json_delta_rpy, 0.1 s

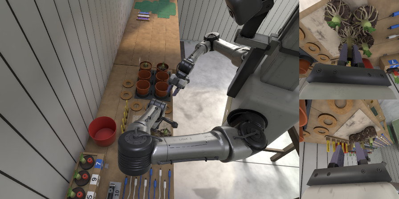R 382 -97 175, 18 57 -80, -95 30 0, 32. L 383 160 145, 0 -1 -100, 17 99 -1, 13. Base. Camera 243 640 956, 23 -61 -76, -91 -41 6

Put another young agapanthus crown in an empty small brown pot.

{"right": {"position": {"x": -9.8, "y": 21.6, "z": -5.5}, "rotation": {"roll": -0.2, "pitch": -0.2, "yaw": 0.7}}, "left": {"grip": 0.00}}
